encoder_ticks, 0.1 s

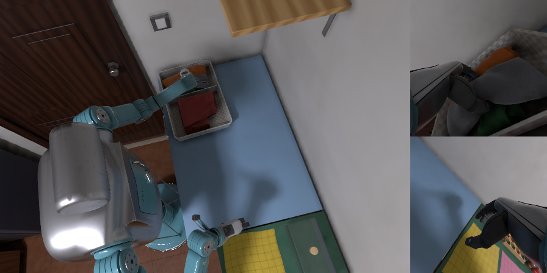R joints 20 53 -32 139 21 -84 55, 407 -238 993, 11 1 -99, 99 0 11, 54, tips 15 12 125, 21 81 126, 4 81 125. L joints 25 26 7 68 -22 -84 79, 445 585 846, -1 12 -99, 5 -99 -12, 55, tips 15 -12 124, 21 -82 125, 4 -82 125. Torso joints 382. Base. Camera 363 -256 2044, 5 37 -93, 95 -32 -7
2271,2651,1686,3627,2288,1098,2671,54,15,12,125,21,81,126,4,81,125,2336,2340,2124,2816,1799,1093,2948,55,15,-12,124,21,-82,125,4,-82,125,382,0,0,2048

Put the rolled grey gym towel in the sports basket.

2271,2651,1686,3627,2288,1098,2671,54,15,12,125,21,81,126,4,81,125,2336,2340,2124,2819,1800,1091,2947,56,15,-12,124,21,-83,125,4,-82,125,382,0,0,2048
